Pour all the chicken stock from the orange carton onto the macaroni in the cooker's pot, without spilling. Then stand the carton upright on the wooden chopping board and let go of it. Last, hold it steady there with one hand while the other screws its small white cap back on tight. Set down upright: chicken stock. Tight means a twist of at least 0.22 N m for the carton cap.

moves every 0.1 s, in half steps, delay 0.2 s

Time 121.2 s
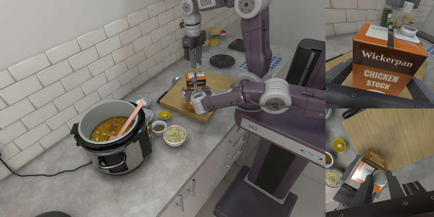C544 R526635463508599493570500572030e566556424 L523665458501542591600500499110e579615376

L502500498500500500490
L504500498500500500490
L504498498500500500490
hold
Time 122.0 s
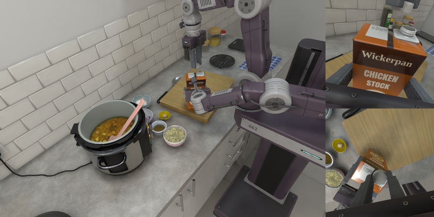C544 R526635463508599493570500572030e566556424 L523665458501542591600500499091e579615376

R503500496
R505502493
R507504491
R509504491
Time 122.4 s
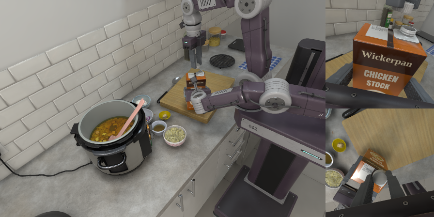C544 R526636463508599493570500572030e566556424 L523665458501542591600500499091e579615376

R509504491
R509504491
R509504491
R509504491
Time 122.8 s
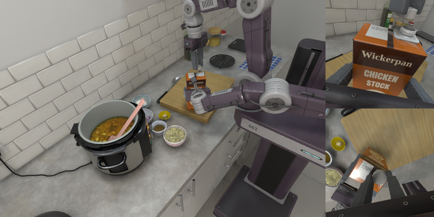C544 R527637462508599493570500572030e567556423 L523665458501542591600500499091e579615376

R509504491
R509504491
R509504491
R507504493
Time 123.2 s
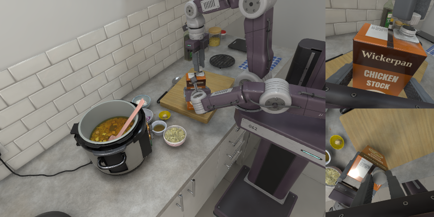C544 R529638460508599493570500572030e568555422 L523665458501542591600500499091e579615376

R505504495
R501506496
R500506498
R502508498
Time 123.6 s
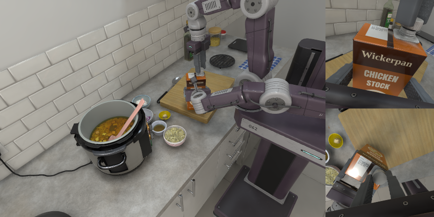C544 R530639459508599493570500572030e569555421 L523665458501542591600500499091e579615376

R502508498
R502508498
R500508498
R500506498
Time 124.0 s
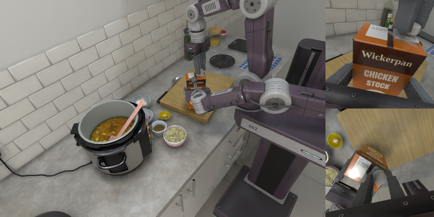C544 R530641459508599492570500572030e569555421 L523665458501542591600500499091e579615376

R500498498 L502498498
hold
hold
hold
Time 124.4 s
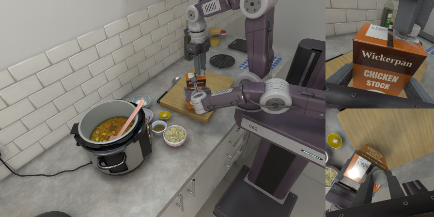C544 R530642459508599493570500572030e569555421 L523665458501542591600500499091e579615376

hold
hold
R500498498500500500512
hold
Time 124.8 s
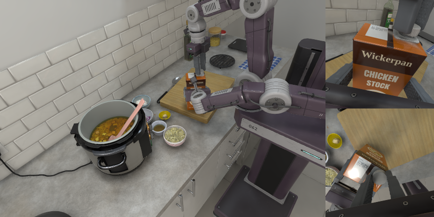C544 R530642459508599493570500572030e569555421 L523665458501542591600500499091e579615376

hold
hold
hold
hold
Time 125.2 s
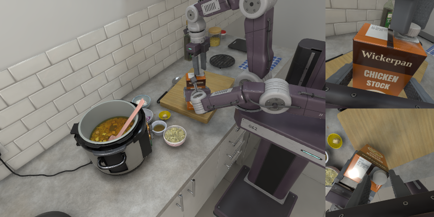C544 R530641459508599492570500572042e569555421 L523665458501542591600500499091e579615376

R502500498502500504500
R502500498507500507500
R502498498509500509500
R501498496509500511500
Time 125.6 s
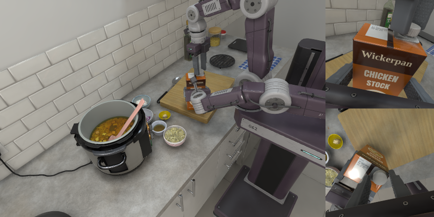C544 R530642459506600494570500572042e569555421 L523665458501542591600500499091e579615376

R501498496507480509500
R500498498504440503500
R500498500502412502500
R500498500500402500500
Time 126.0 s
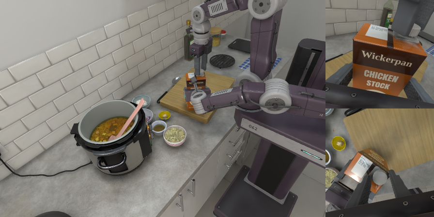C544 R530642459500600500561500579042e574555416 L523665458501542591600500499091e579615376

R502498498500400500500
R501498496500400500500
R502498498500402500500
R502500498500402500500
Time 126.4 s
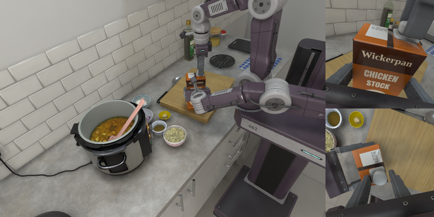C544 R530642459500600500494500600042e574555416 L523665458501542591600500499091e579615376

R502500498500402500500
R502498498500400500500
R502498498500400500500
R500498498500402500500
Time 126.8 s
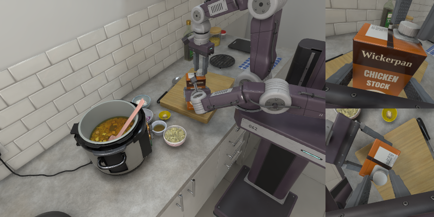C544 R530642459500600499429501571042e574555416 L523665458501542591600500499091e579615376

R500498498500402502500
R502498498500402502500
R502498498502422500500
R502498498502462500500
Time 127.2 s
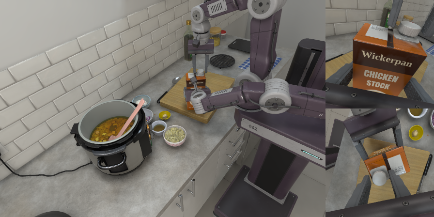C544 R530642459500600499400500506042e573555417 L523665458501542591600500499091e579615376

R502500498500490500500
hold
hold
hold
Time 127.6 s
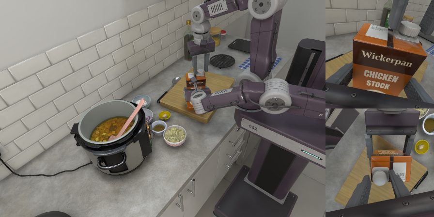C544 R530642459500600500402500479042e574555416 L523665458501542591600500499091e579615376

R500498498500500500460
R500498498500500500460
R502498498500500500460
R502498498500500502470
